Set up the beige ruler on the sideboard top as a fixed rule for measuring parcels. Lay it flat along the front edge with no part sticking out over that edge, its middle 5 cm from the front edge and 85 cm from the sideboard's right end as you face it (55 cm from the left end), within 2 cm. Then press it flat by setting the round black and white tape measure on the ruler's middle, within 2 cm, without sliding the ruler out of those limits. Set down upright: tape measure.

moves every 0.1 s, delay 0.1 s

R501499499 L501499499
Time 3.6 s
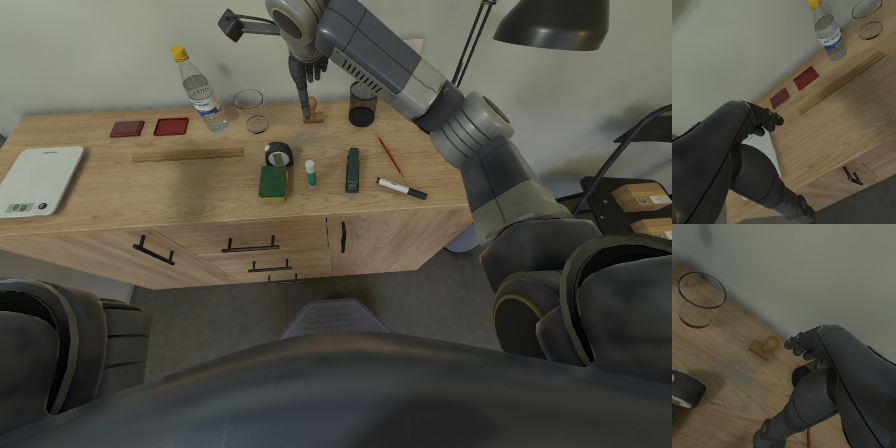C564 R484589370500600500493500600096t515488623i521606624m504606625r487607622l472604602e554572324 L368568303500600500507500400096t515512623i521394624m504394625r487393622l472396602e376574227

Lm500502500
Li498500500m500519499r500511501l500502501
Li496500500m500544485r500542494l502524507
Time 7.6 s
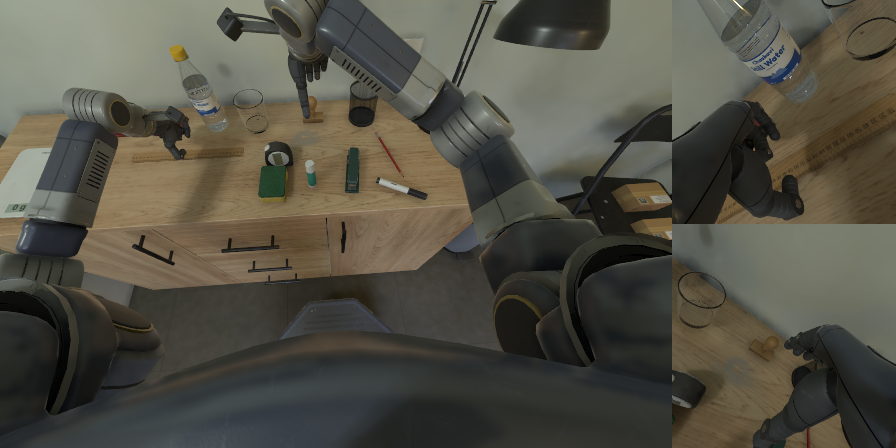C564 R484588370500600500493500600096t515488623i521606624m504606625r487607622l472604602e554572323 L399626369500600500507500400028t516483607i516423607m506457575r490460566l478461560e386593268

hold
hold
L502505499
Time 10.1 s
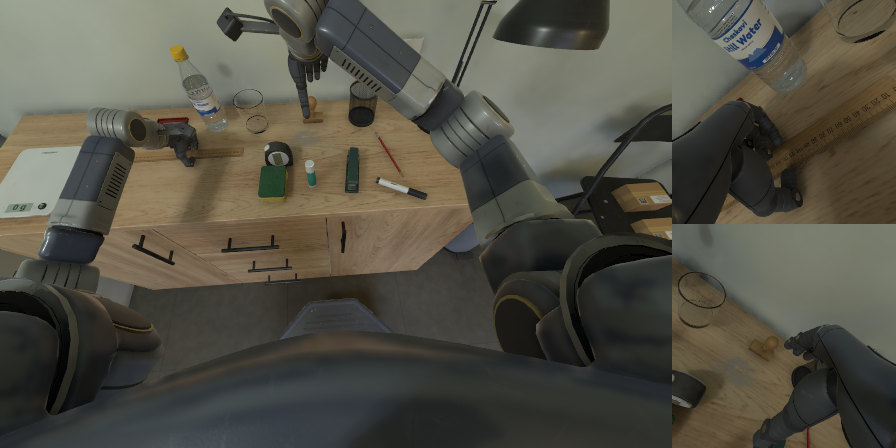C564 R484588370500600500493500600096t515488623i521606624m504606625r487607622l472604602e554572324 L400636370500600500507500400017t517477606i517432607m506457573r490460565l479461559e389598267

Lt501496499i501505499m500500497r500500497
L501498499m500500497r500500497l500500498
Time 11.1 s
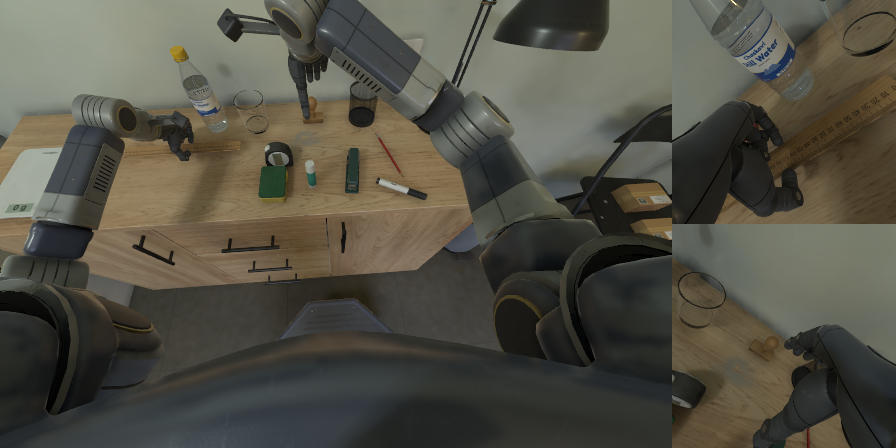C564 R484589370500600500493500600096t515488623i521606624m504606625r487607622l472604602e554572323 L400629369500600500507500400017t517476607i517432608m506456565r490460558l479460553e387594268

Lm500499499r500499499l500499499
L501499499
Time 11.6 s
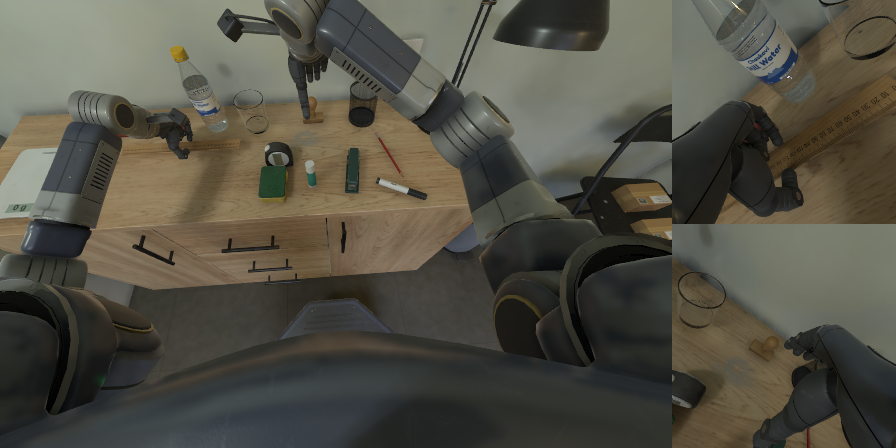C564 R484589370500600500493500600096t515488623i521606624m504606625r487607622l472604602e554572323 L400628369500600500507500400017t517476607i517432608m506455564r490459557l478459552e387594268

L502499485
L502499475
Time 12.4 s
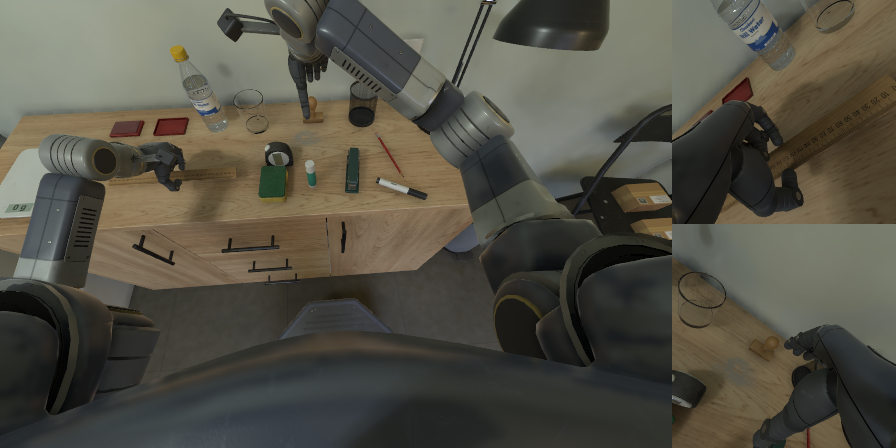C564 R484589370500600500493500600096t515488623i521606624m504606625r487607622l472604602e554572323 L402627339499600501507501400017t517476607i517432608m506455564r490459557l478459552e388604241

L503504465
L503509476
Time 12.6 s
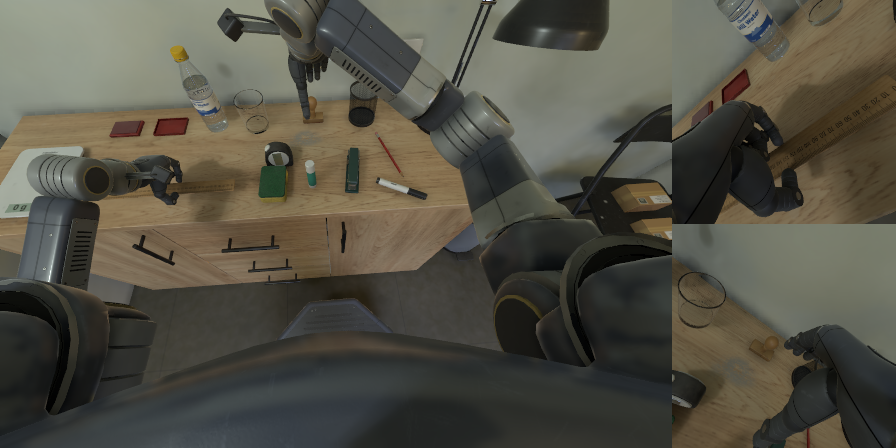C564 R484589370500600500493500600096t515488623i521606624m504606625r487607622l472604602e554572324 L402628332500600501507501400017t517476607i517432608m506455564r490459557l478459552e391606234

L502514486
L501514493
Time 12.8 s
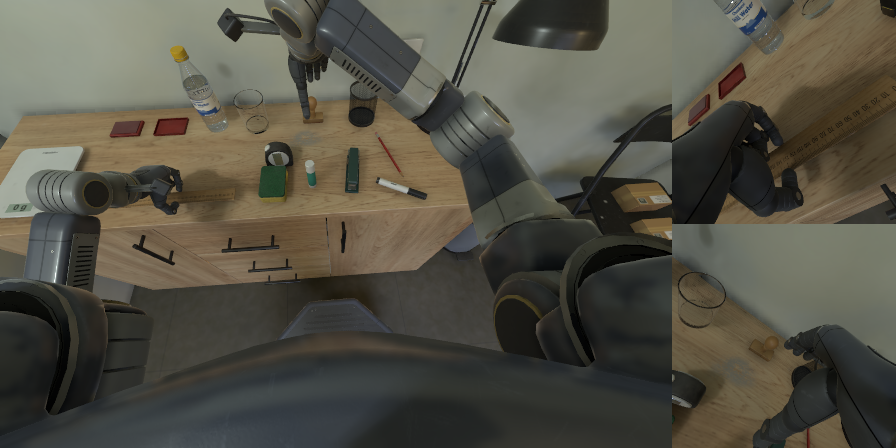C564 R484589370500600500493500600096t515488623i521606624m504606625r487607622l472604602e554572324 L403631328500600501507501400017t517476607i517432608m506455564r490459557l478459552e394609230

L501511497
L501509499
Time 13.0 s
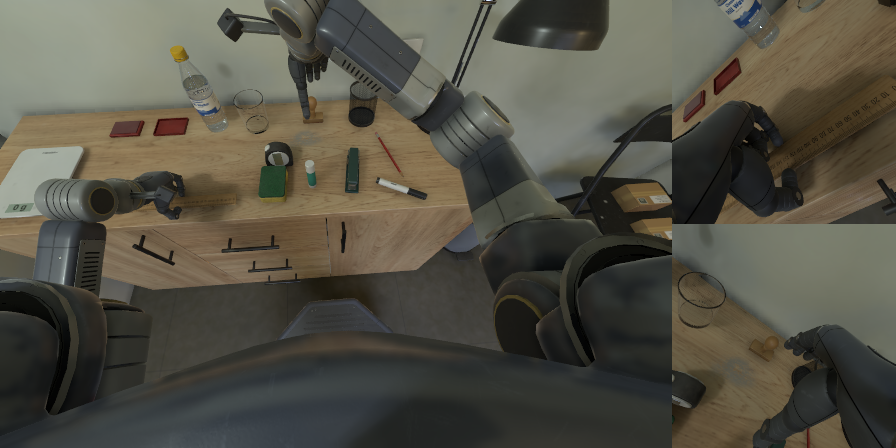C564 R484589370500600500493500600096t515488623i521606624m504606625r487607622l472604602e554572324 L403634328500600500507500400017t517476607i517432608m506455564r490459557l478459552e396610229

L500507500
L500504499
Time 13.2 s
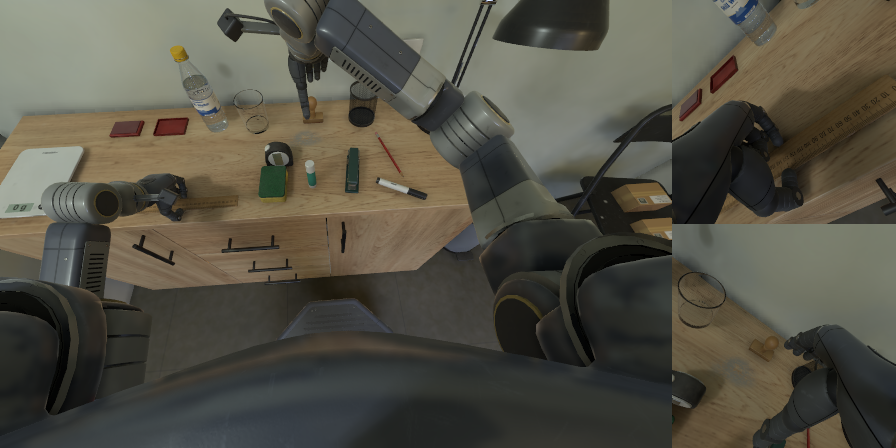C564 R484589370500600500493500600096t515488623i521606624m504606625r487607622l472604602e554572324 L403636328500600500507500400017t517476607i517432608m506455564r490459557l478459552e397610229

hold
L501500499
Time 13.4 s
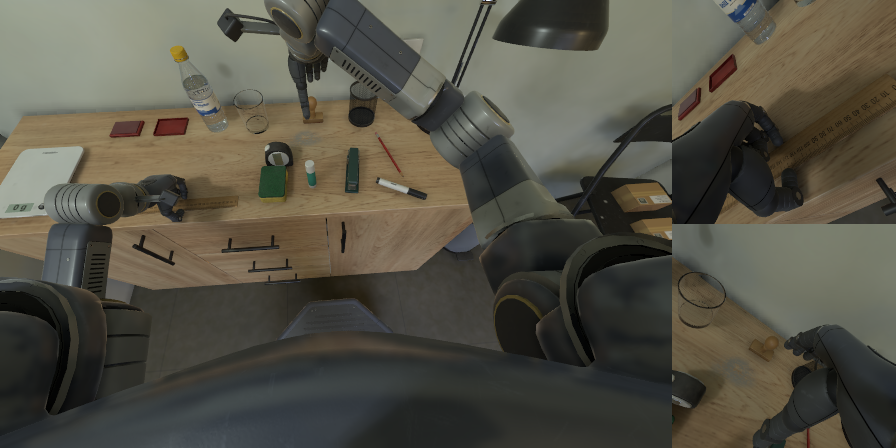C564 R484589370500600500493500600096t515488623i521606624m504606625r487607622l472604602e554572324 L402636328500600500507500400017t517476607i517432608m506455564r490459557l478459552e397611229

hold
Lt499497499i500503499r500499500
Lt500499500i500501500
Lt500501500i500499500r500501500
Lt500503500i500498500r500501500
Lt500504500i500496500
Lt500504500
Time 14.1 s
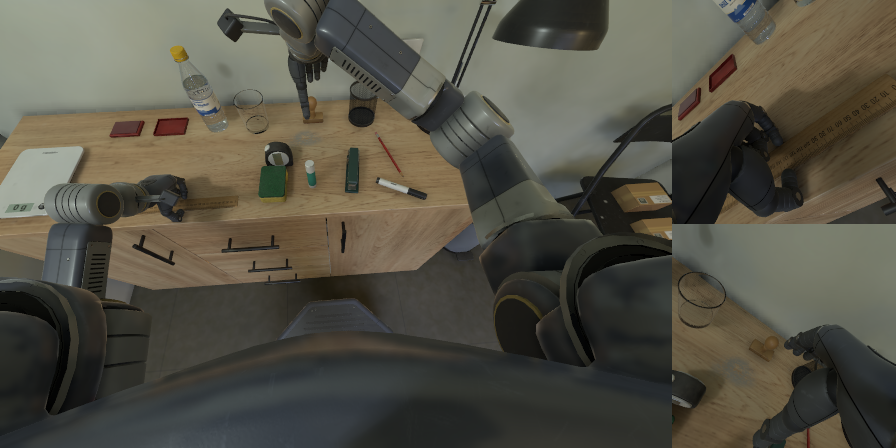C564 R484589370500600500493500600096t515488623i521606624m504606625r487607622l472604602e554572324 L403636328500600500507500400019t517478607i517431607m506455564r490459557l478459552e397611229

Li500496500
Lt499502500
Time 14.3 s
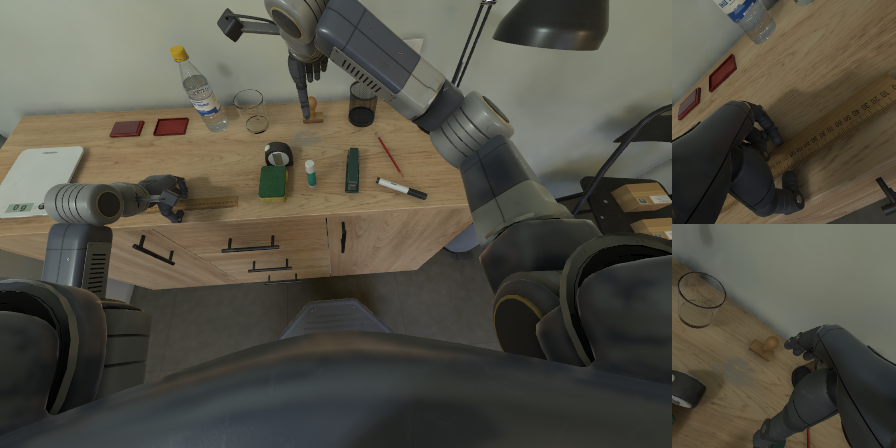C564 R484589370500600500493500600096t515488623i521606624m504606625r487607622l472604602e554572324 L403636328500600500507500400023t517480607i517429607m506455564r490459557l478459552e397611229

R501500499t500504501i500496501m500496500r500496500l500497502 L501499499t499504500i499493500m500500502r500500501l500500501
R498502498500500502500t500512501i500488501m500488500r500488500l500491505 L501494499t498505500i498493500m500501505r500500503l500501504
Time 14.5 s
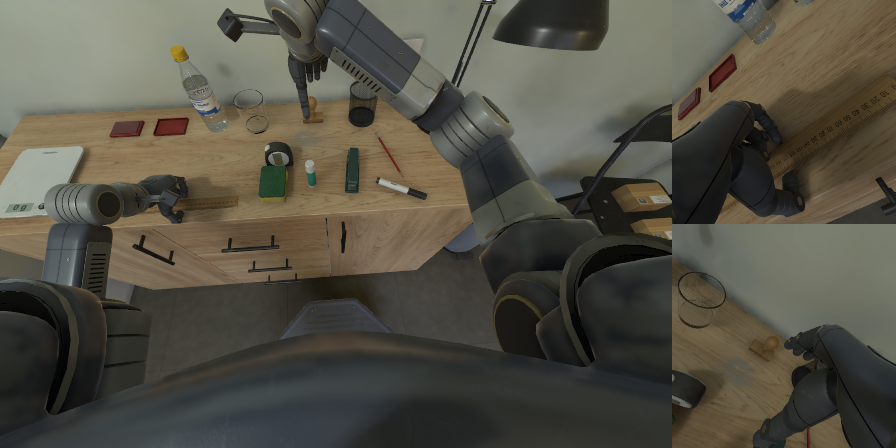C564 R484589370500600500493500600096t515488623i521606624m504606625r487607622l472604602e554572324 L403636328500600500507500400024t517481607i517427607m506455564r490459557l478459552e397611229

R494504496500500504500t500511501i500488501m500488500r500488500 L501486499i498494500m500500506r500501504l500501503e491493504
R491506495500500507500t500513500i500488500m500488500r500488500l501491504 L499475499t499500500i499499500m500500506e485487506
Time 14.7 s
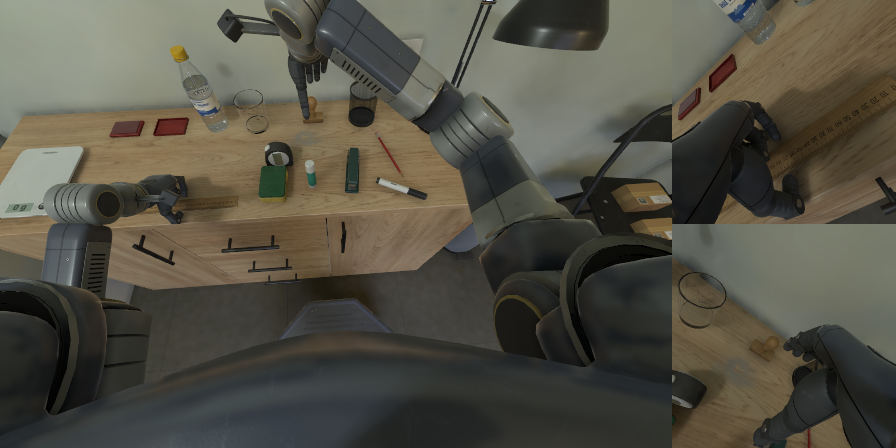C564 R483589370498600500493500600087t515495624i521597626m504599625r488599622l472599605e554573323 L403634328500600500507500400030t516484607i516422607m506456567r490459559l478459554e395609229

R488508494499500508500t500511500i500489500m500488500r500488500l501491503 L495467498t500499499i500502500m500500505l501502503
R486509493499500510500t500503500i500499500m500499500r500494500l501495502 L484464493r500500502
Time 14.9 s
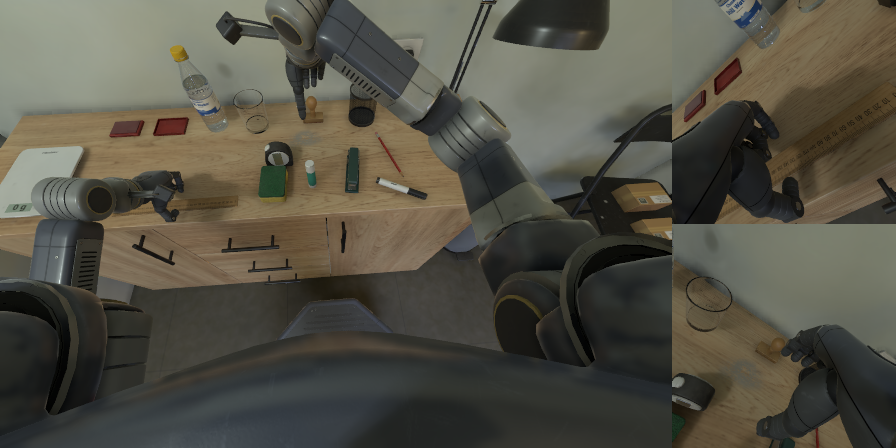C564 R481591369493600499493500600074t515502624i521591626m504592625r488592622l472594607e554576323 L402628328500600500507500400031t515484607i516421607m506456571r491460561l478460555e392606230

R484511492499500511500t500510500i500495500m500496500r500494500l500494501 L471466489t501499500l501501503
R485513492499500512500t500501500i500501500m500499500r500497500 L461472485m500500501r500500502
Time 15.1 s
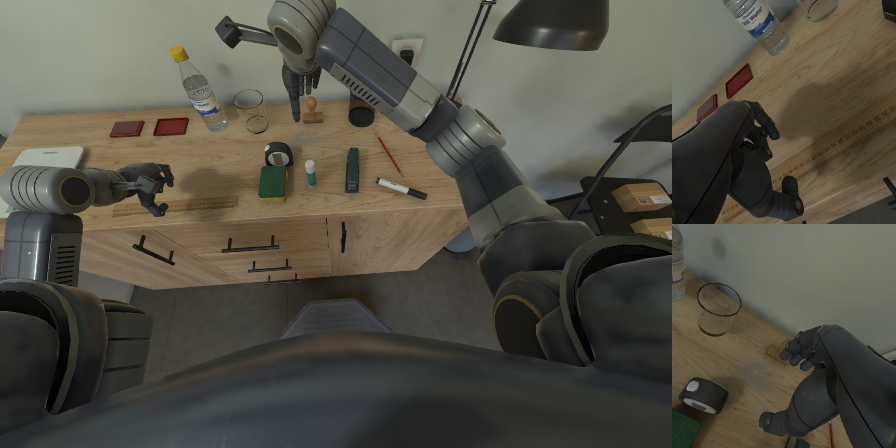C564 R477593367485599499493500600068t515506624i521588626m504589625r488587622l473590609e554580321 L397621326500600500507500400028t516483607i516423607m506456573r491460562l479462557e388602230

R484514492500499513500t500510500i500495500m500496500 L456478484r500500502e490483488
R484516493500500513500t500501500i500498500m500497500l500499500 L455480483l500500501e491483488
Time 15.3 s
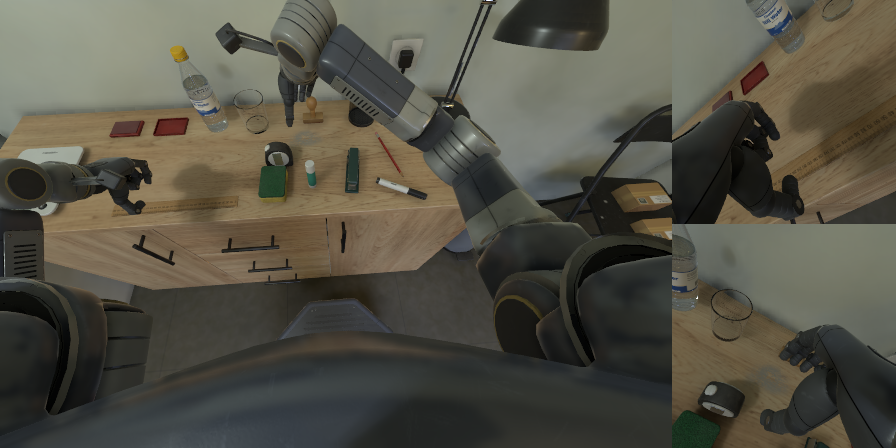C564 R473596366476597498493500600062t515510624i521586626m504587625r488585622l473586609e554585320 L388615323500600500507500400028t516483607i516423607m506456574r491460564l479461558e386598227

R484517493499500511500t500505500m500499500 L455480483r500500502l500500501e492483491
R485519493499500509500t501512499i500493500m500496500 L455481484e492484494
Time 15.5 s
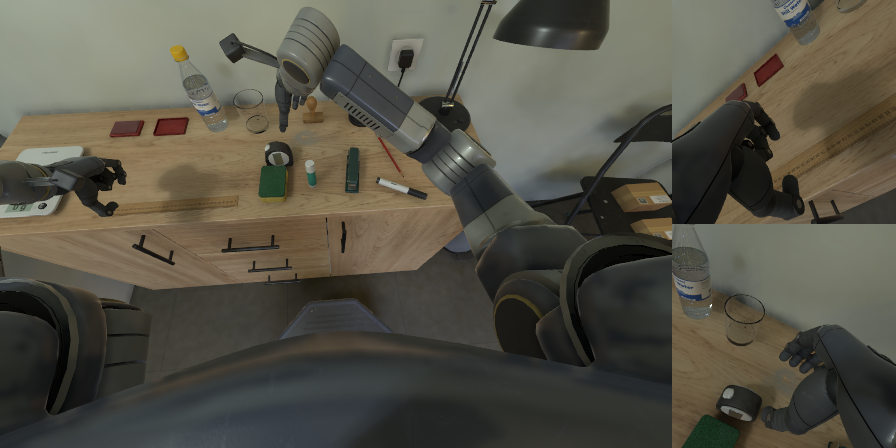C564 R469600365467594498493500600058t515512625i521584626m504586625r488584622l473586609e554589318 L378611320500600500507500400028t516483607i516423607m506456574r491460565l479461559e385595225

R486520493500500507500t500498500i500499500m500498500 L454481484e494490499
R488519494500500505500 L455481484e494493506
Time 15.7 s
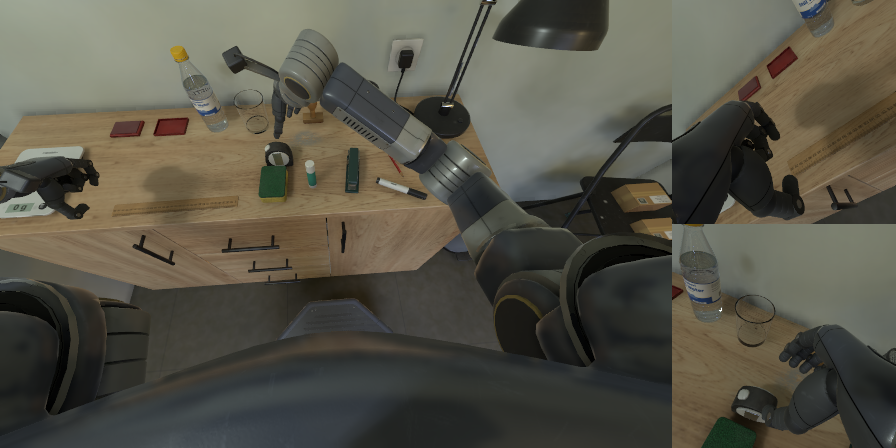C564 R465604363462592497493500600050t516518624i521581626m504584625r488584622l473586609e554593316 L368607316500600500507500400028t516483607i516423607m506456574r491460566l479461559e383592224

R490517495500500504500 L459482484
R494514496 L465485486
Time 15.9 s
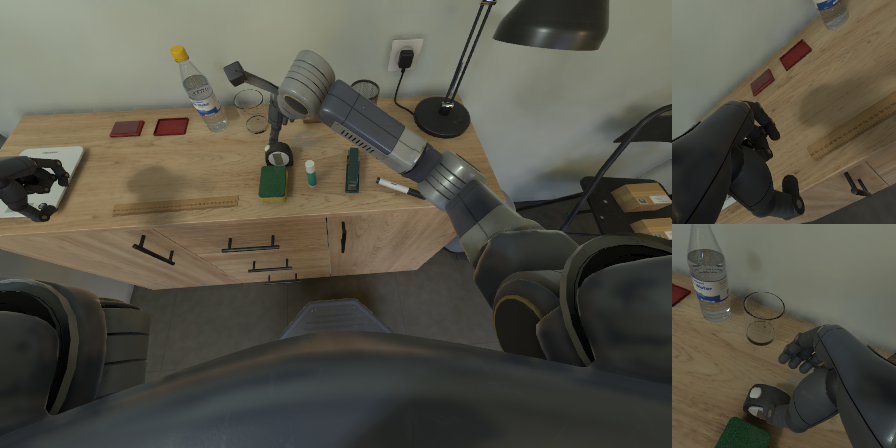C564 R462608362459591497493500600055t515513625i521583626m504583625r488584622l473586609e554596314 L358603313500600500507500400028t516483607i516423607m506456574r491460566l479461559e382590226

R497510497500500502500 L473488489
R499505498 L483491493
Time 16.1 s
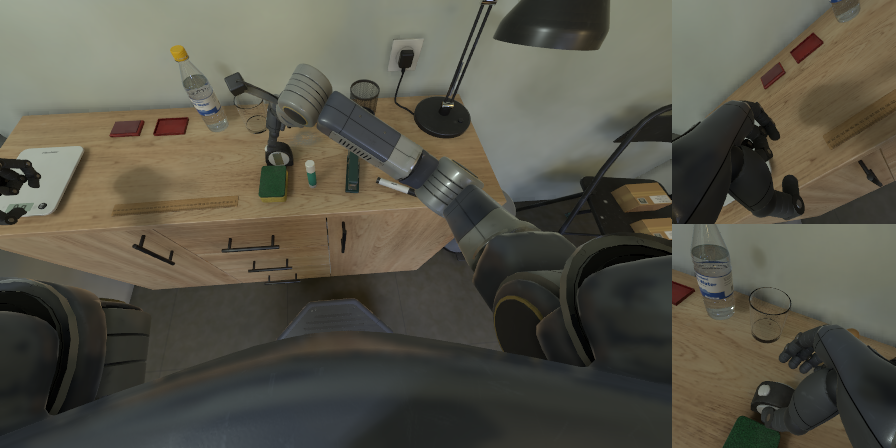C564 R461611362457590497493500600057t515511625i521583626m504583625r488584622l473586609e554598313 L351600310500600500507500400028t516483607i516423607m506456574r491460566l479461559e381587226

L491495496
L497497498
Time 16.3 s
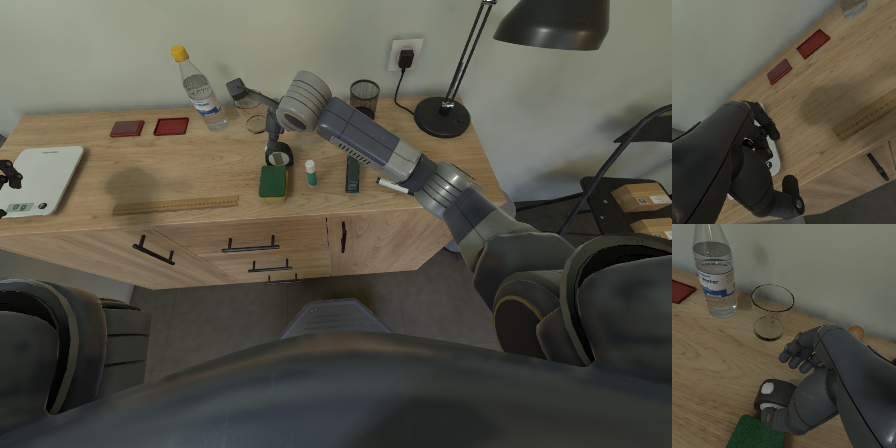C564 R460612362456590497493500600057t515511625i521583626m504583625r488584622l473586609e554598313 L347599309500600500506500400028t516483607i516423607m506456574r491460566l479461559e380586226

hold
L501499499
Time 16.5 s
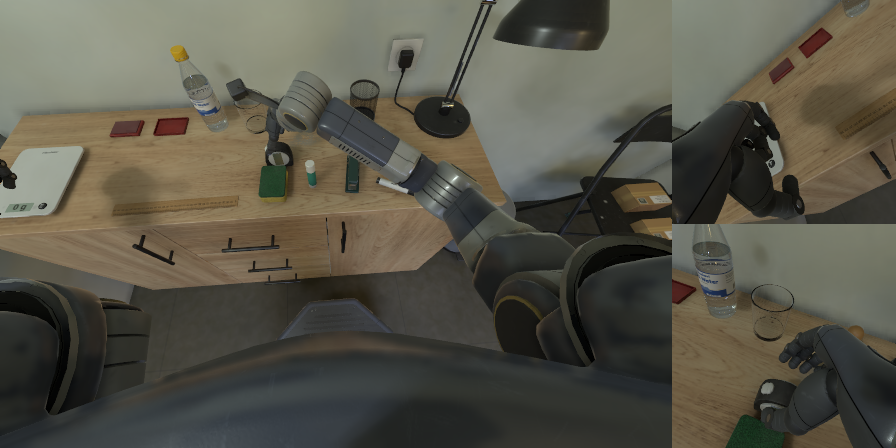C564 R460612362456590497493500600058t515511625i521583626m504583625r488584622l473586609e554598313 L346598309500600500507500400028t516483607i516423607m506456574r491460566l479461559e380586226

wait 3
R502499499
hold
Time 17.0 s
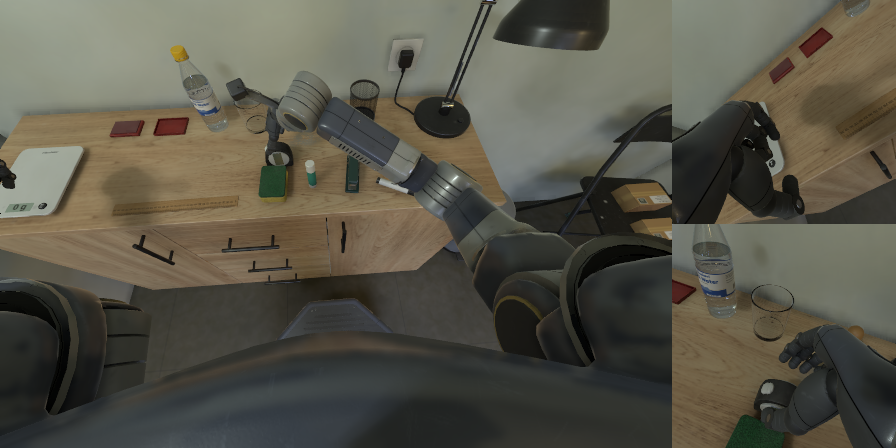C564 R460612362456590497493500600058t515511625i521583626m504583625r488584622l473586609e554598313 L346598309500600500507500400028t516483607i516423607m506456574r491460566l479461559e380586226

hold
hold
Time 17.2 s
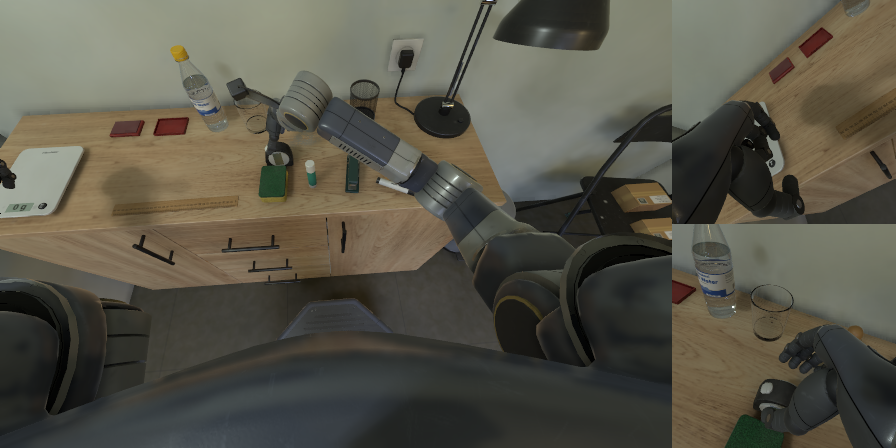C564 R461612362456590497493500600058t515511625i521583626m504583625r488584622l473586609e554598313 L346598309500600500507500400028t516483607i516423607m506456574r491460566l479461559e380586226

R503505499500498500500t500502500i500499500m500499500r500497500l500497500
R504512500500497500500t500509499i500496499m500497499
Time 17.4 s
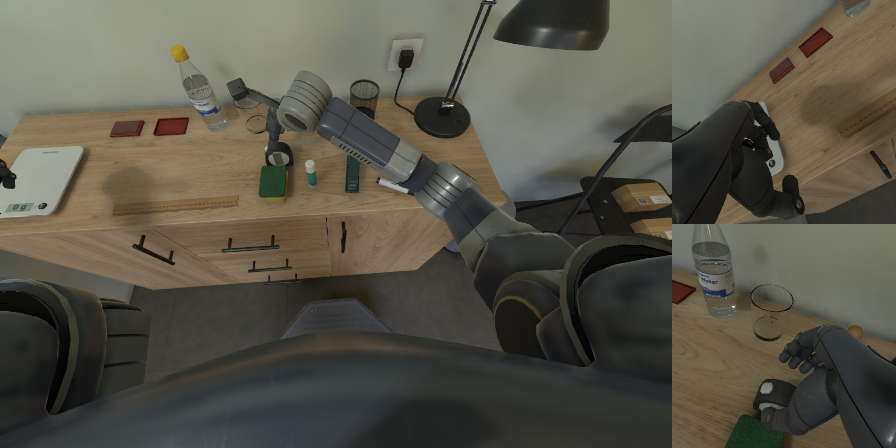C564 R461613362457590497492500600057t515511625i521583626m504583625r488584622l473585609e554598312 L346598309500600500507500400028t516483607i516423607m506456574r491460566l479461559e380586226

R504517500500497500500t500503500i500499500m500499500e506505496
R503519500t501511499i500494500m500496500
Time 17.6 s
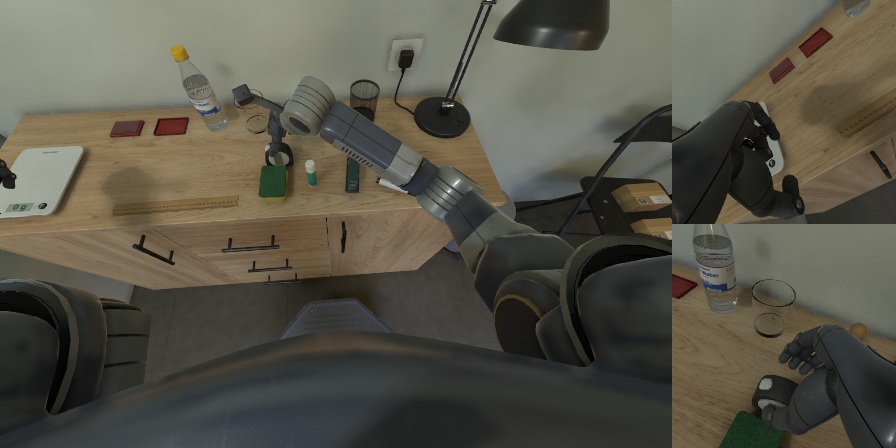C564 R461616362457590495489500599050t515516624i521581625m504582625r488582622l473583609e556600311 L346598309500600500507500400028t516483607i516423607m506456574r491460566l479461559e380586226

R502516500t500497500i500499500m500499500
R501512499m500499500
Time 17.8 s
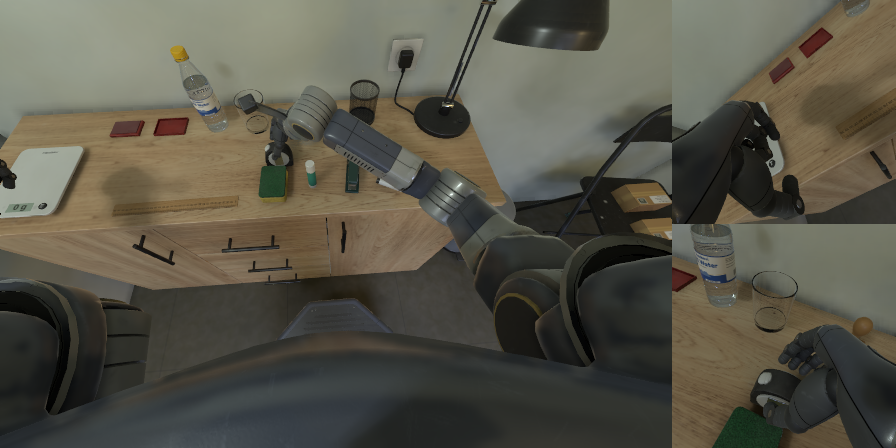C564 R462620362457590495489500599045t516519624i521578625m504580625r488581622l473583609e556602310 L346599309500600500507500400028t516483607i516423607m506456574r491460566l479461559e380586226

R501506499i500502500
hold
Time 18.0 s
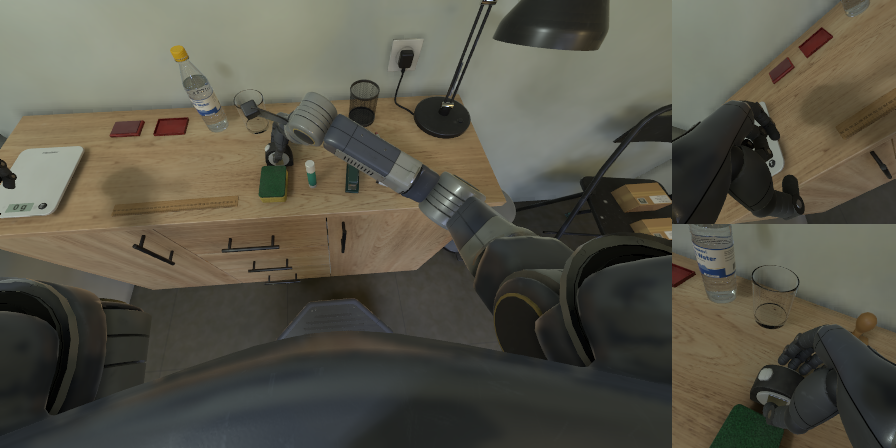C564 R462622362457590495489500599051t515514624i521579625m504580625r488581622l473583609e556602309 L346599309500600500507500400028t516483607i516423607m506456574r491460566l479461559e380586226

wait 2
Rt500505500i500495500m500495500r500495500l500495500
hold
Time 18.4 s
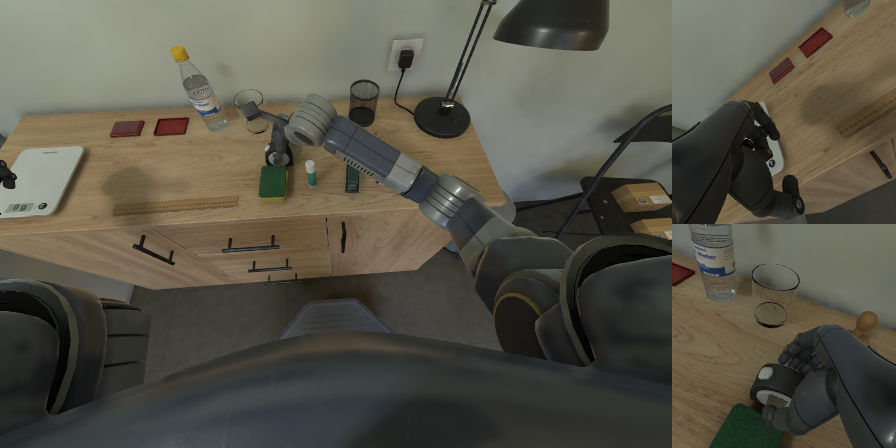C564 R462622362457590495489500599052t515513624i521580625m504580625r488581622l473583609e556602309 L346599309500600500507500400028t516483607i516423607m506456574r491460566l479461559e380586226

Rt500505500i500495500m500495500r500495500
Rt500504500i500495500m500495500r500495500l500495500
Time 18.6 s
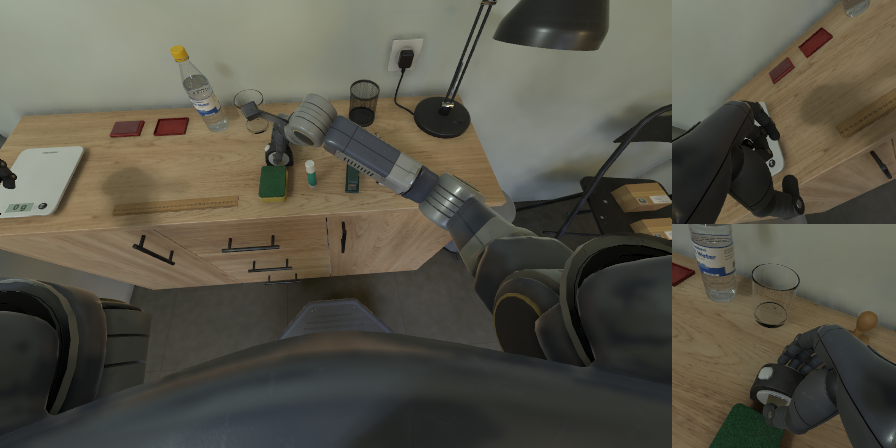C564 R462622362457590495489500599044t515517624i521576625m504576625r488577622l473578609e556602309 L346599309500600500507500400028t516483607i516423607m506456574r491460566l479461559e380586226

Rt500504500i500495500m500495500r500495500l500495500
Ri500495500m500495500r500495500
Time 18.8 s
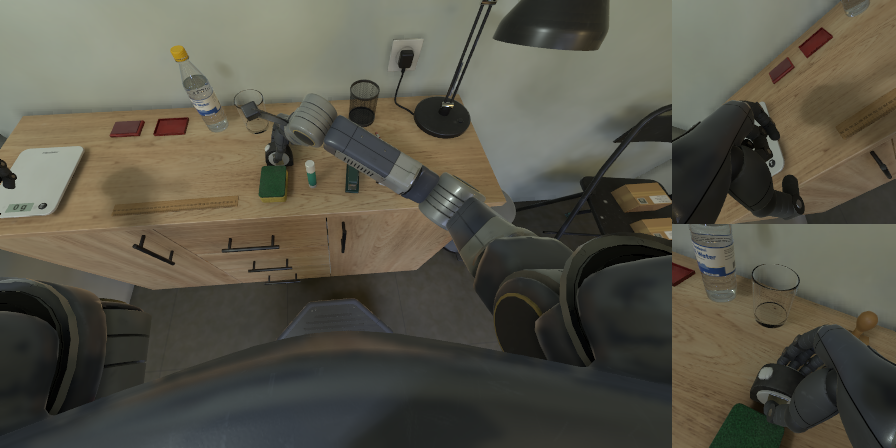C564 R462622362457590495489500599039t515519624i521573625m504574625r488575622l473576609e556602309 L346599309500600500507500400028t516483607i516423607m506456574r491460566l479461559e380586226

Rt500503500i500495500m500495500r500495500l500495500
Rt500503500i500495500m500495500r500495500l500495500
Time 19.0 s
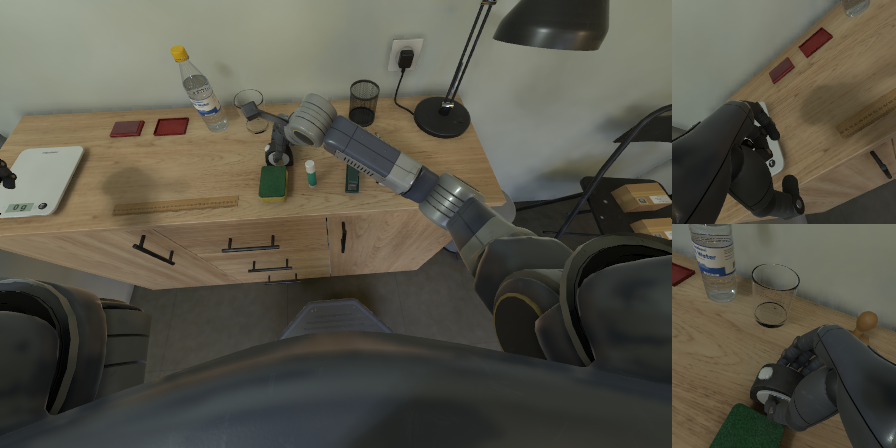C564 R462622362457590495489500599034t515521624i521570625m504570625r488571622l473573609e556602309 L346599309500600500507500400028t516483607i516423607m506456574r491460566l479461559e380586226

Rt500504500i500495500m500495500r500495500l500495500
Rt500504500i500494500m500495500r500495500l500495500
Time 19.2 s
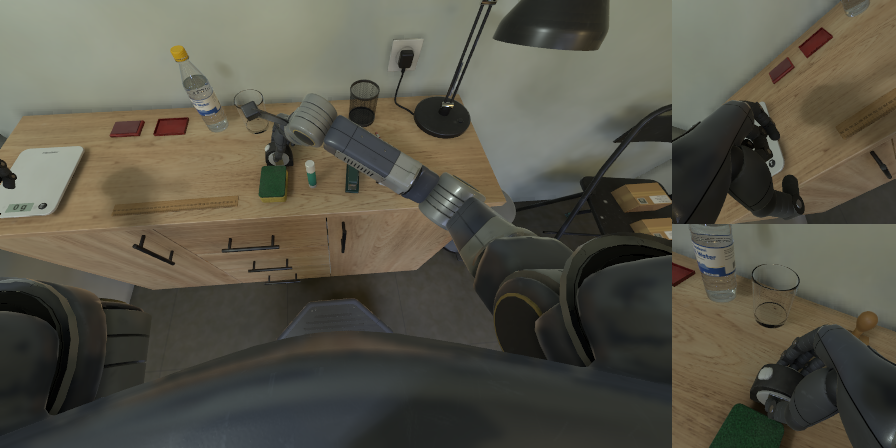C564 R462622362457590495489500599030t515522624i521568626m504568625r488568622l473570609e556602309 L346599309500600500507500400028t516483607i516423607m506456574r491460566l479461559e380586226

Ri500498499m500499499r500494500l500495500
Rt501513497i500495498m500498499r500496500
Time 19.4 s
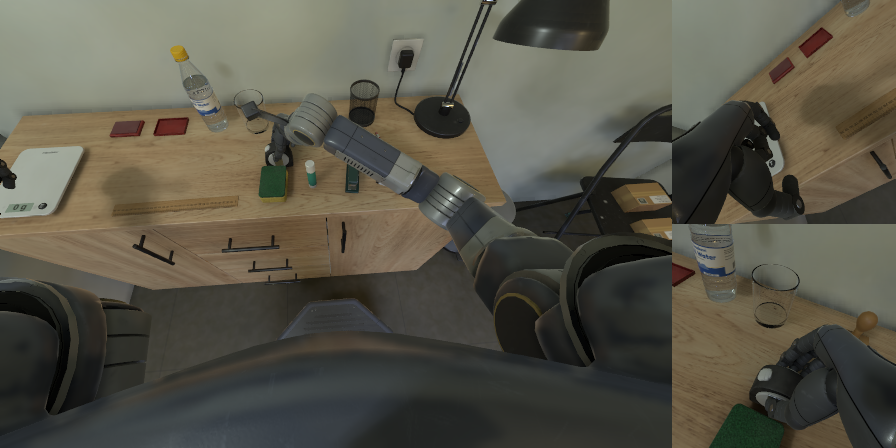C564 R462622362457590495489500599029t515522625i521566626m504566626r488566622l472567609e556602309 L346599309500600500507500400028t516483607i516423607m506456574r491460566l479461559e380586226

Rt501521494i500491497m500497498r500497499
Rt501522493i500490497m500496498r500496499
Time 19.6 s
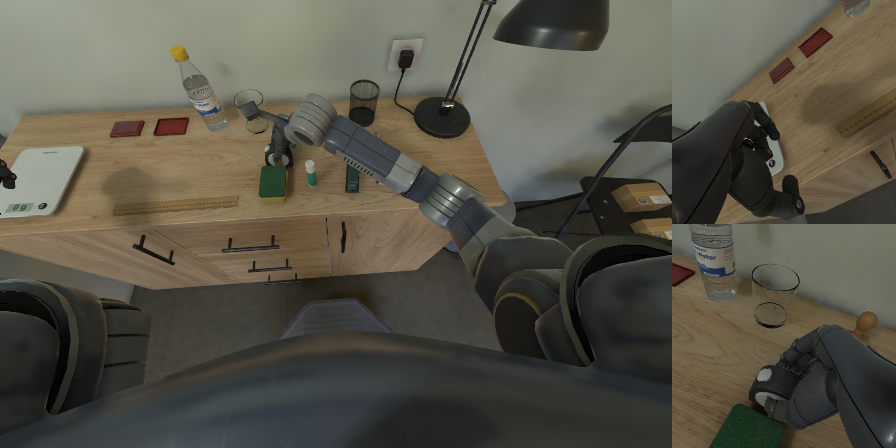C564 R462622362457590495489500599028t516523624i521566625m504566625r487565622l472565609e556602309 L346599309500600500507500400028t516483607i516423607m506456574r491460566l479461559e380586226

R501497499t500522494i499488497m500494498l500498500
R501493500
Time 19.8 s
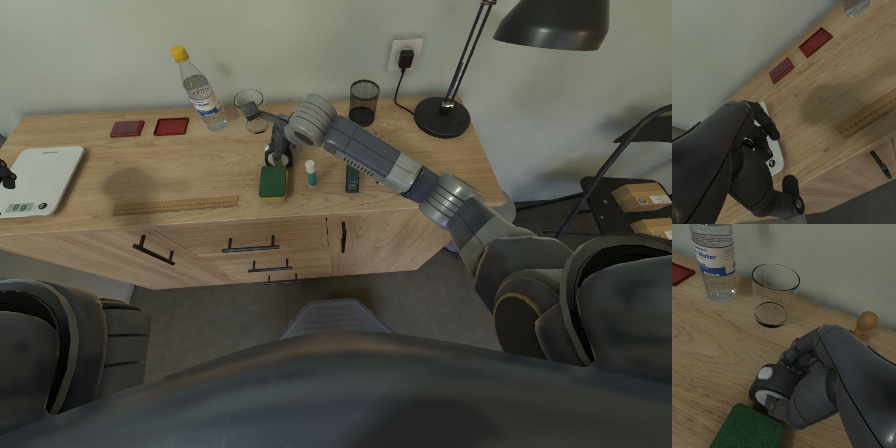C564 R462622362457590495489500599027t516525624i521567625m504566625r487565622l472564609e556602309 L346599309500600500507500400028t516483607i516423607m506456574r491460566l479461559e380586226

R501486500
R501479499 L501499499
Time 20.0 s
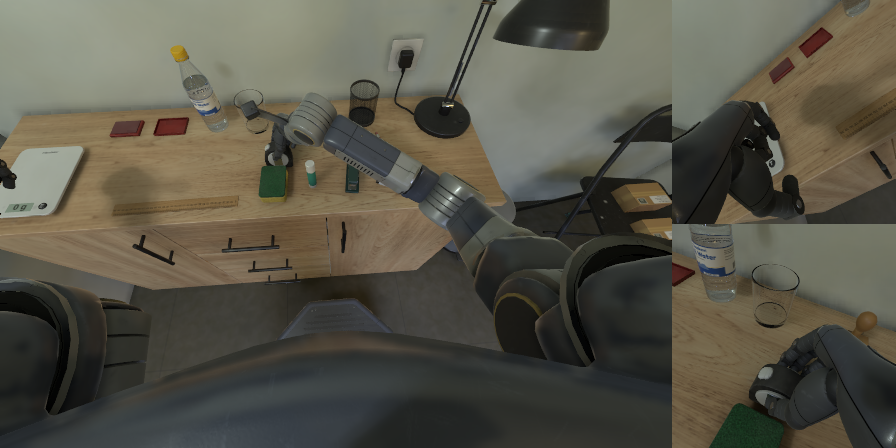C564 R462621362457590495489500599027t516525624i520566625m504566625r487565622l472563609e556601310 L346599309500600500507500400028t516483607i516423607m506456574r491460566l479461559e380586226

R501477499
R501480499
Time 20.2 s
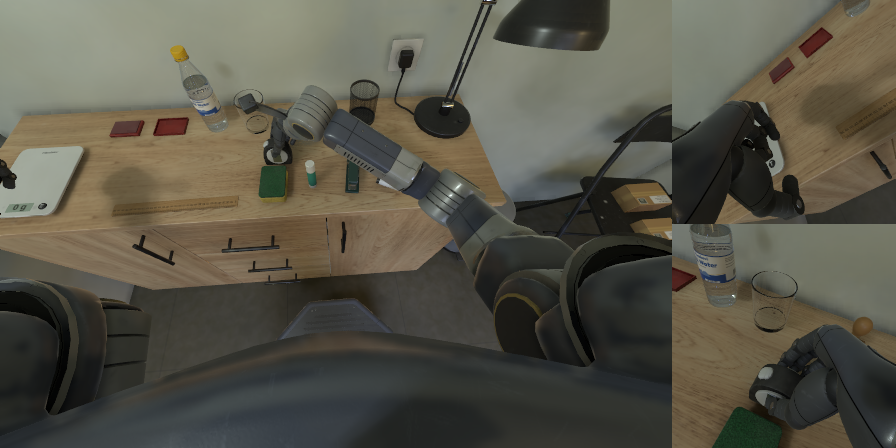C564 R462616362457590495489500599027t516525624i520566625m504566625r487565622l472562609e556600311 L346599309500600500507500400028t516483607i516423607m506456574r491460566l479461559e380586226

R501487498
hold
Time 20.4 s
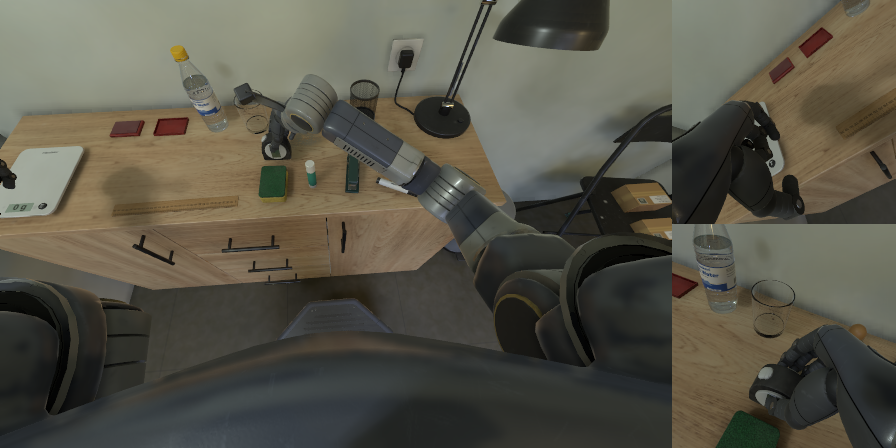C564 R462613362457590495489500599027t516525624i520566625m504566625r487565622l472562609e555598312 L346599309500600500507500400028t516483607i516423607m506456574r491460566l479461559e380586226

hold
hold
